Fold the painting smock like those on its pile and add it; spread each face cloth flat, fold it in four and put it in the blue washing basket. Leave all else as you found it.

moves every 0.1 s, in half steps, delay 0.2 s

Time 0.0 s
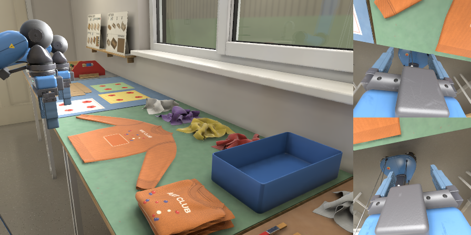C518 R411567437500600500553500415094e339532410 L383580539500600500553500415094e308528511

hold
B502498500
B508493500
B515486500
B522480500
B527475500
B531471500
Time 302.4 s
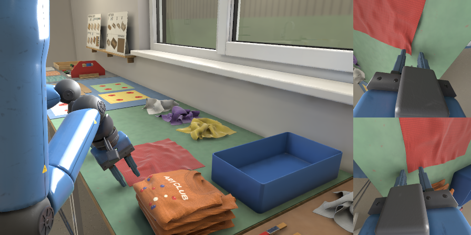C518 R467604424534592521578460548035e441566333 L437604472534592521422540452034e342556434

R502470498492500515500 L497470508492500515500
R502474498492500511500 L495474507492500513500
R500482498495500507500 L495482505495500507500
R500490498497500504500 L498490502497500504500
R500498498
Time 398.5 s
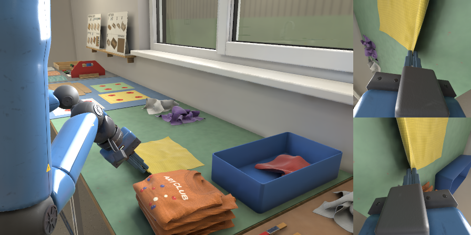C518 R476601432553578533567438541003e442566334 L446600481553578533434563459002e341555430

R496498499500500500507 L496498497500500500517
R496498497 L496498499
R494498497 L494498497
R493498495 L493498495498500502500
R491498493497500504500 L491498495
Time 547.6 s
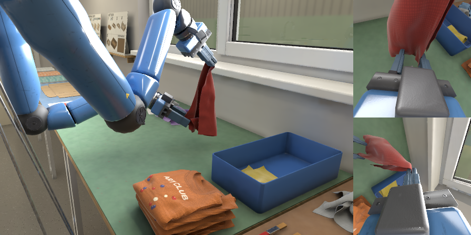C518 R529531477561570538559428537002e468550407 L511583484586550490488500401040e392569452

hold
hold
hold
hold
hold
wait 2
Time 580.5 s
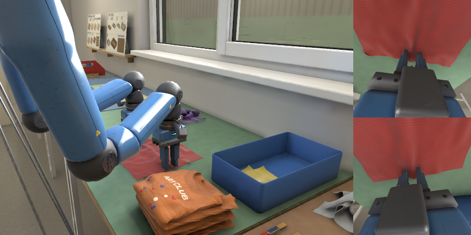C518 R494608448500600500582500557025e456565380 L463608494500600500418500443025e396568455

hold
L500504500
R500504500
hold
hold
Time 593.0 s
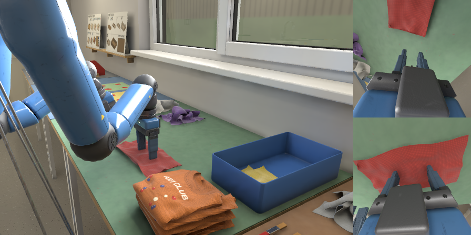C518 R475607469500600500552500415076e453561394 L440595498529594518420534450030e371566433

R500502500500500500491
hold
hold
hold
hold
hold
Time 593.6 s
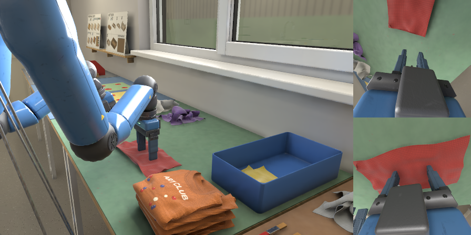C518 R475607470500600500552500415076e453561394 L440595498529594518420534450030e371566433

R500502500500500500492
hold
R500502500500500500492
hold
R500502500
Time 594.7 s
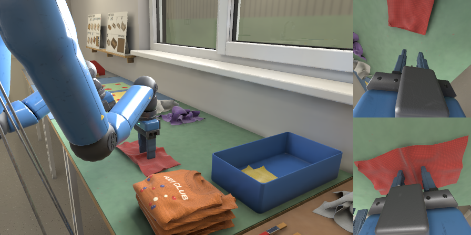C518 R475608470500600500552500415047e453561393 L440595498529594518420534450030e371566433

R498508500500500500490
hold
hold
R500508498498500500493
hold
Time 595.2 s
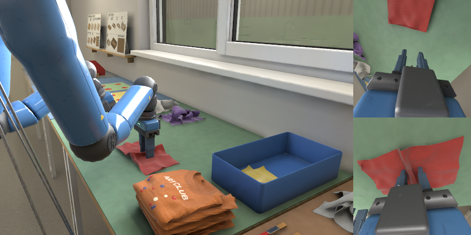C518 R475608470500600501552500415032e453561393 L440595498529594518420534450030e371566433

R500506498500500500490
R500508498500500500490
R500508498500500502493
hold
R500508498500500500495
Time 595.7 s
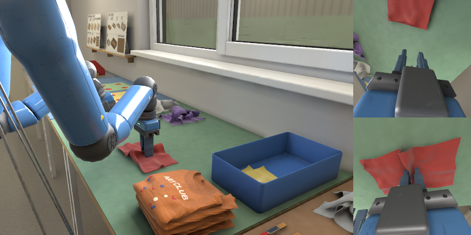C518 R475608470500600500552500415010e453561393 L440595498529594518420534450030e371566433

R500508498500500500495
hold
R500508500498500500500
hold
R500508498500500500490
hold
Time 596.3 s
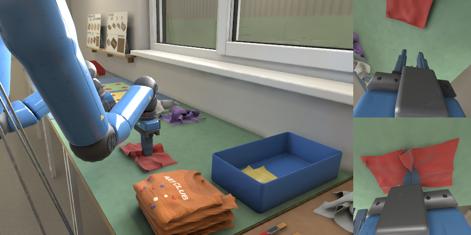C518 R475608470500600500552500415004e453561394 L440595498529594518420534450030e371566433

hold
hold
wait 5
R500500500500500498500
R500496500
R502488498503498494500
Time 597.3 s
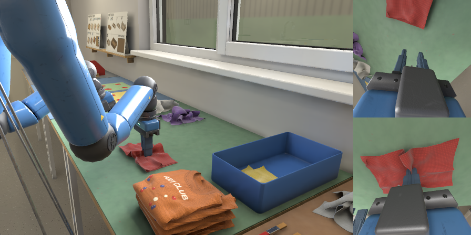C518 R475608470500600501552500415003e453561393 L440595498529594518420534450030e371566433

R502478498503498492500
R502472498503500492500
R504470501503500492500
R506470501505500491500
R510468502505500491500
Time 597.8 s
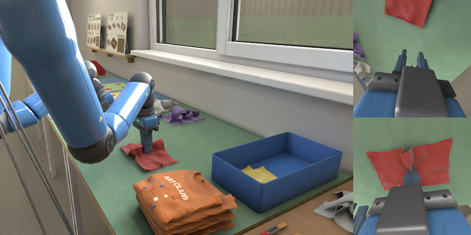C518 R475603469505600503553500415003e452562392 L440595498529594518420534450030e371566433

R512466500505500491500
R514466502505500491500
R512472502505500493500
R508480501503500494500
hold
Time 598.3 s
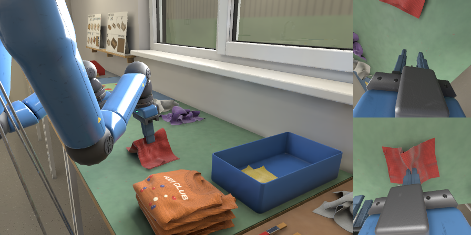C518 R478595470514599508553499415003e451562391 L440595498529594518420534450030e371566433

hold
R500500500
hold
R500498500
R504492501502500498500
R508484501503500496500
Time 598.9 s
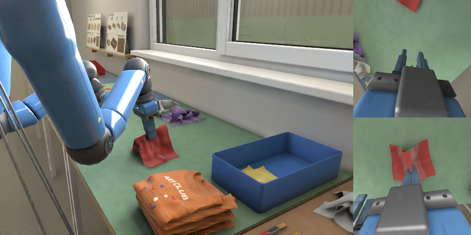C518 R479592470516598509553499415003e451562392 L440595498529594518420534450030e371566433

R512474502505500495500
R516464502505500491500
R522460503505500491500
R526458504507500491500
R528460502505500491500
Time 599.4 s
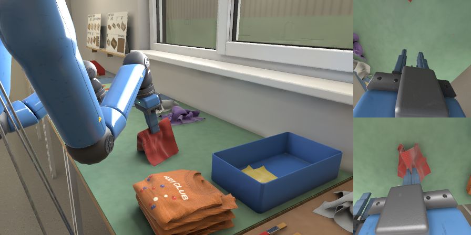C518 R482585470522597513553500415003e452562392 L440595498529594518420534450030e371566433

R528464502505500491500
R530468505505500493500
R534472505503500494500
R538474506503502496500
R542476506503500496500
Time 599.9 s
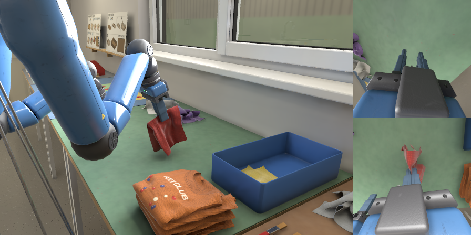C518 R490575471529594518553500415003e453561394 L440595498529594518420534450030e371566433

R545476507503500496500
R550476506503500496500
R552480506501500496500
R551482508501500496500
R551486508
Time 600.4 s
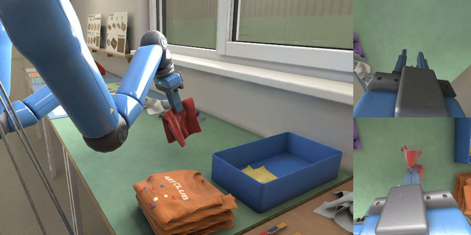C518 R503569473532593520553500415003e459558398 L440595498529594518420534450030e371566433

R552488506502500498500
R552490506
R552492506
R553492508
R556494506
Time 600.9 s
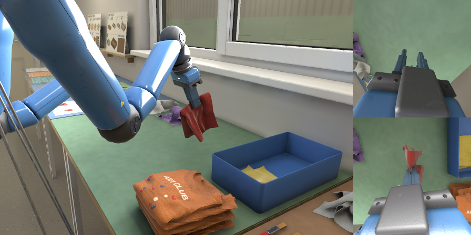C518 R517566475533592521553500415003e466554402 L440595498529594518420534450030e371566433

R558494507500500500500
R558494507
R556494506
R556496506500500500500
R554496506
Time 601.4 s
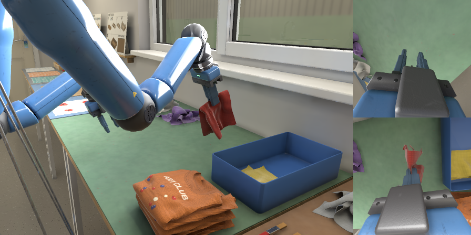C518 R533564477533592521553500415003e474548406 L440595498529594518420534450030e371566433

R552496506500500500500
R546498505
R544498503500500502500
R542498502
R540500504500500502500
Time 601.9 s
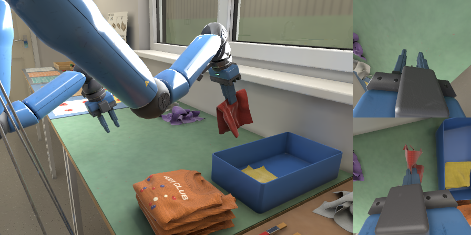C518 R547564479532593520553500415003e483542409 L440595498529594518420534450030e371566433

R538502504
R538502502500500502500
R534502501500500502500
R528502502500500502500
R522502501500500502500
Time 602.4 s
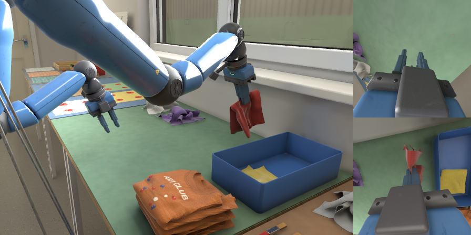C518 R558564480530593519553501415003e490535411 L440595498529594518420534450030e371566433

R514500500
hold
hold
R500500500
hold
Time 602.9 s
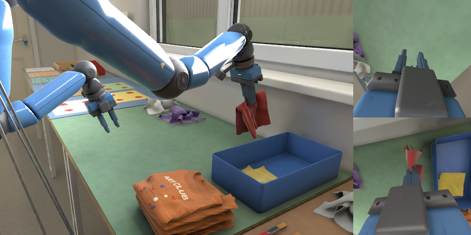C518 R563565480529594519553501415003e493531412 L440595498529594518420534450030e371566433

R500498500502500502500
hold
R500500500500500500500
hold
hold
hold
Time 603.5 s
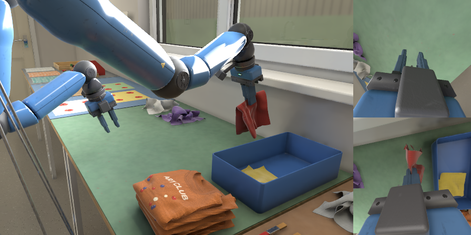C518 R563565480528594520553502415003e494530412 L440595498529594518420534450030e371566433

hold
R501504496500500502500
R503510492501500504500
R508516489503498507500
R511522483503498509500
R511522479503498509500
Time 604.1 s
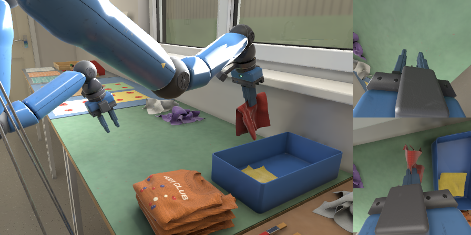C518 R563566479526594520553504415003e494530411 L440595498529594518420534450030e371566433

R511520479505498509500
R514514478505500509500
R514510476505500507500
R516506472505498505500
R519506469505498505500
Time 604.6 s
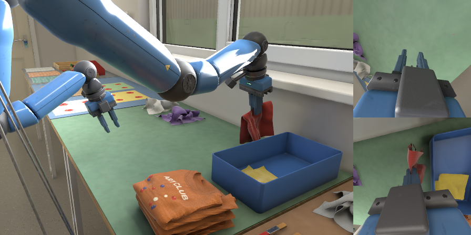C518 R567571473518595524553511416003e497531407 L440595498529594518420534450030e371566433

R522504465505500507500
R522504465505500507500
R522506465503498505500
R522508465503498505500
R519510467
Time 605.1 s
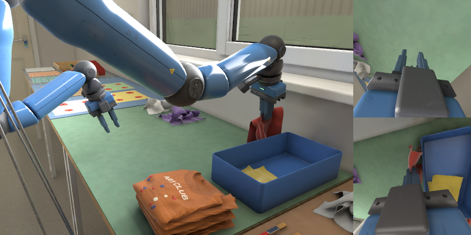C518 R572573464513595529554518417003e501532401 L440595498529594518420534450030e371566433

R520512465504500503500
R520514465503500505500
R521516467
R521518467502500502500
R519522469
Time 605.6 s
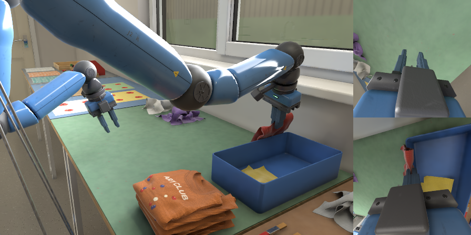C518 R578577455509595531553522418003e505533396 L440595498529594518420534450030e371566433

R519526467
R519532467498500500500
R521536467
R519536470498500500500
R514528476498500500500
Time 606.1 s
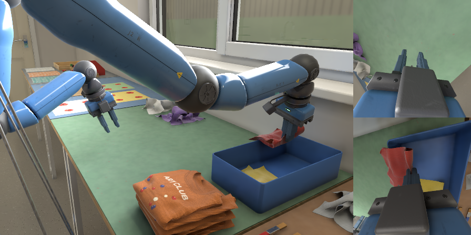C518 R584585446508595531553522418003e508533391 L440595498529594518420534450030e371566433

R508518485
R503510492
hold
hold
hold
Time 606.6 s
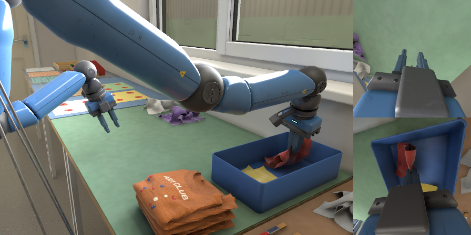C518 R587590441508595530553521418003e509532389 L440595498529594518420534450030e371566433

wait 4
R503506494498500500500
R508514489
R511522483498500500500
R514528478496500497500
R514530478496500497500
R513528480496500497500
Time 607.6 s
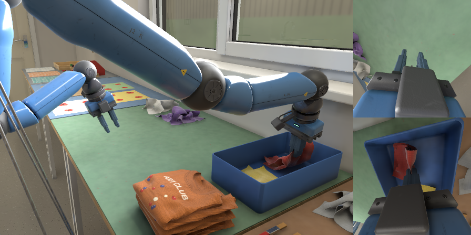C518 R588594439508595529553520418003e511530389 L440595498529594518420534450030e371566433

R511524481494500497500
R508522485492500497500
R508518489493502495500
R505512493
R501508494
